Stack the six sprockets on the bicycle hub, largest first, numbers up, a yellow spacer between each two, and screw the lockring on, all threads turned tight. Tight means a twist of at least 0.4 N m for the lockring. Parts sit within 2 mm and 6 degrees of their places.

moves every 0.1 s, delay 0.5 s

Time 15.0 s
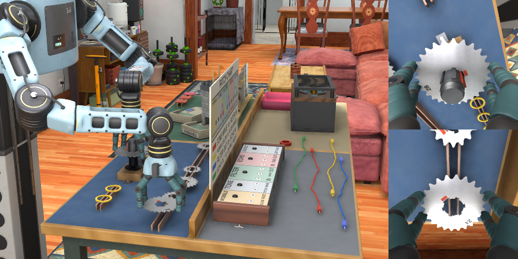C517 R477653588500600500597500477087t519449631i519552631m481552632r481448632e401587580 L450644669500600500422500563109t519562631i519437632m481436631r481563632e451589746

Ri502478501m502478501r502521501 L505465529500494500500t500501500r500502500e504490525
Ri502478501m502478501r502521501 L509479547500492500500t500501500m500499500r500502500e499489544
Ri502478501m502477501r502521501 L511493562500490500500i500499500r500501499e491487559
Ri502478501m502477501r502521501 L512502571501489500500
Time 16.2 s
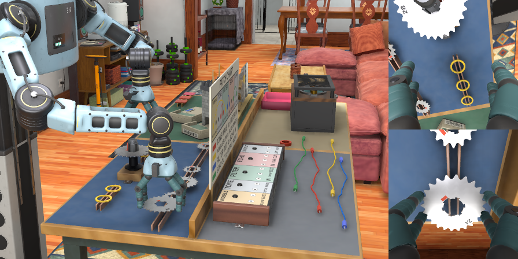C517 R477653588500600500597500477087t519449631i519552631m481552632r481448632e401587580 L457632704500600499411500546112t519566631i519434632m481434631r481566631e444578780

Ri502477500m502477500r502521500 L511530560501490500500
Ri502477501m502477501r502521501 L508534546501490500500
Ri502478501m502478501r502521501 L504531529501492499500
Ri502478501m502478501r502521501 L502522515
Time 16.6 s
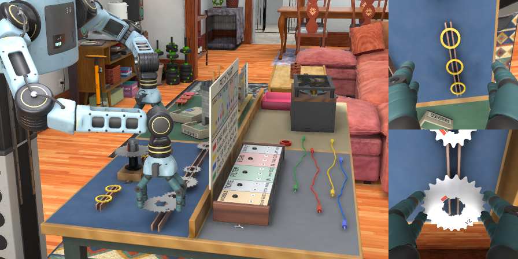C517 R477653588500600500597500477087t519449631i519552631m481552632r481448632e402587580 L461640725500600499406500535112t519566631i519434632m481434631r481566631e434567795

Ri502478501m502477501r502521501 L501511506500498499500
Ri502477500m502477500r502521500 L499504502
Ri502477500m502477500r502521500
Ri502477501m502477501r502521501
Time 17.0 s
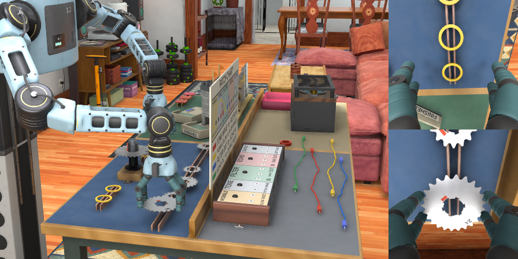C517 R477653588500600500597500477087t519449631i519552631m481552632r481448632e402587580 L464650742499600500403499524112t519566631i519434632m481434631r481566631e428561800

Ri502478501m502478501r502521501
Ri502478501m502478501r502521501
Ri502478501m502478501r502521501
Ri502477500m502477500r502521500
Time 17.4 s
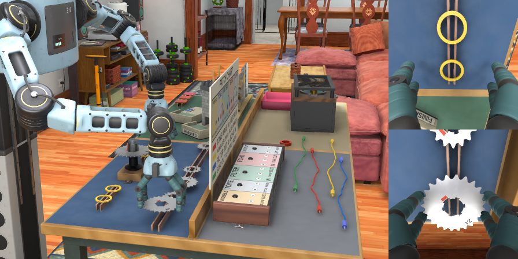C517 R477653588500600500597500477087t519449631i519552631m481552632r481448632e402587580 L465653743500600500403500523112t519566631i519434632m481434631r481566631e428562800

Ri502477500m502477500r502521500
Ri502477501m502477501r502521501
Ri502478501m502478501r502521501
Ri502478501m502478501r502521501
Ri502478501m502478501r502521501
Ri502477500m502477500r502521500 Lt500494500i500506500m500506500r500494500
Ri502477500m502477500r502521500 L500504500t500488500i500512500m500512500r500488500
Ri502477501m502477501r502521501 L500507501r500489500
Ri502478501m502478501r502521501 L500509501t500490499i500510499m500510499r500489499
Ri502478501m502478501r502521501 L500510501t500490499i500510499m500510499r500490499
Ri502478501m502478501r502521501 L500510501t500489496i500510499m500511497r500489498
Ri502477500m502477500r502521500 L500510501t500488488i500511492m500512490r500488490
Rt499514500i502477500m502477500r502521500 L500510501t500483482i500513487m500516485r500485485
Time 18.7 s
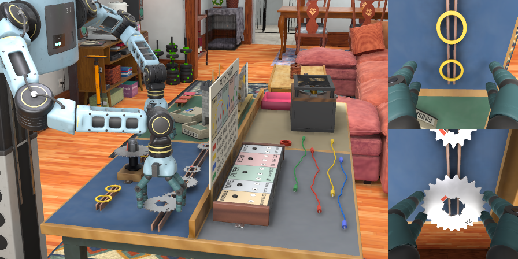C517 R477653588500600500597500477087t519449631i519552631m481552632r481448631e402587580 L465653743500600500403500523099t519557632i519442632m481442632r481558632e428562800

Ri502477501m502477501r502521501 L500510501t500486485i500516483m500516484r500484484
Ri502478501m502478501r502521501 L500510501t500495494i500513486m500509490r500491490
Ri502478501m502478501r502521501 L500510501t500497497i500505494m500505494r500495494
Ri502478501m502478501r502521501 L500510501t500499500i500499500m500499500r500501500
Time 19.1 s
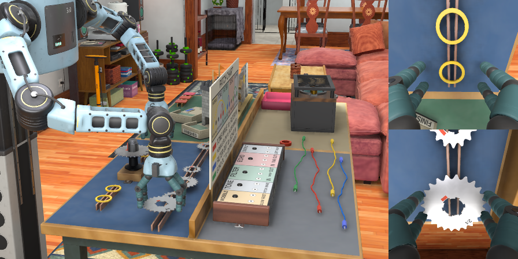C517 R477653588500600500597500477087t519449631i519552631m481552632r481448632e402587580 L465656744500600500403500523074t519544629i519453631m481455630r481546630e428564799

Rt499514501i502477501m502477501r502521501 L500511501t500496498i500502500m500503499r500497499
Ri502477500m502477500r502521500 L499511501t500499499i500502497m500501498r500498498
Ri502477500m502477500r502521500 L499511500t500498499i500505498m500505498r500495498
Ri502477501m502477501r502521501 Lt500501500i500501498m500500499r500499499
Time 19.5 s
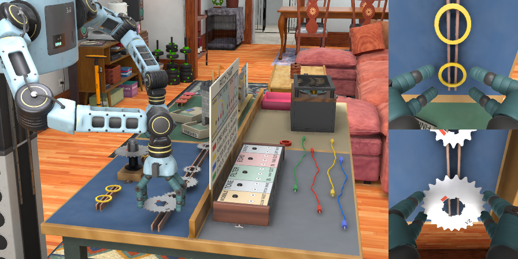C517 R477653588500600500597500477087t519449631i519552631m481552632r481448632e402587580 L465659744500600500403500523043t519529613i519471614m481471614r481530615e429565798

Ri502478501m502478501r502521501
Ri502478501m502478501r502521501 L499502500
Ri502478501m502478501r502521501
Ri502478501m502478501r502521501
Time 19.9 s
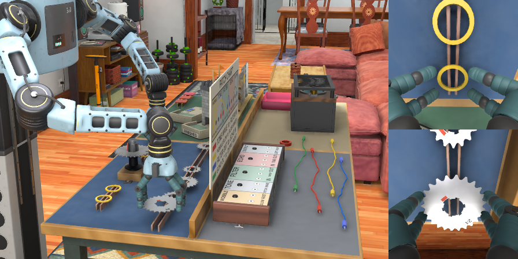C517 R477653588500600500597500477087t519449631i519552631m481552632r481448631e402587580 L465662744500600500403500523039t519527612i519472613m481473612r481528613e429567797

Ri502478501m502478501r502521501
Ri502478501m502478501r502521501 Lt500498498i500503498m500503498r500499498
Ri502478501m502478501r502521501
Ri502478501m502478501r502521501 Lt500497498i500503498m500503498r500498498
Ri502478501m502478501r502521501 Lt500497499i500503498m500503498r500498498
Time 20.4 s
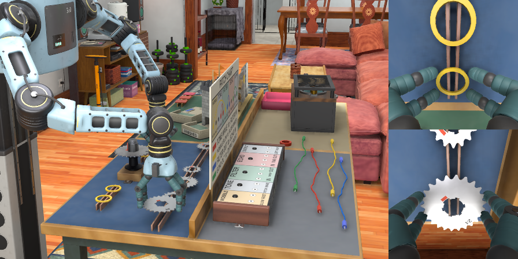C517 R477653588500600500597500477087t518449631i519552631m481552632r481448631e402587580 L465663744500600500403500523037t519526611i519474611m481474611r481526612e429567797

Ri502478501m502478501r502521501 Lt500496499i500503499m500503499r500497498
Ri502478501m502478501r502521501 Lt500495499i500504499m500504499r500497499
Ri502478501m502478501r502521501 Lt500495500i500505500m500505500r500495500
Ri502478501m502478501r502521501 Lt500495500i500505500m500505500r500495500
Ri502478501m502478501r502521501 Lt500495500i500505500m500505500r500495500
Ri502478501m502478501r502521501 Lt500499499i500501499m500502499r500499499
Ri502478501m502478501r502521501 Lt500498497i500504497m500505496r500496497
Ri502478501m502478501r502521501 Lt500496497i500507496m500508495r500494496
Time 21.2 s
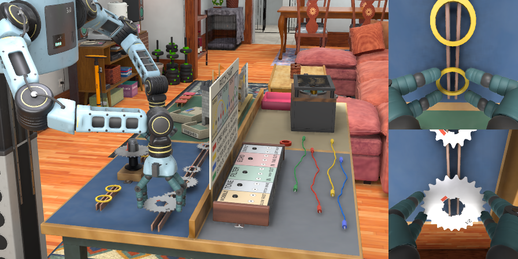C517 R477653588500600500597500477087t518449631i519552631m481552632r481448632e402587580 L465663744500600500403500523028t519521609i519478609m481477609r481523609e429567797

Ri502478501m502478501r502521501 Li500507496
Ri502478501m502478501r502521501
Ri502478500m502478500r502521500 L499497500
Ri502478500m502478500r502521500 L499490500
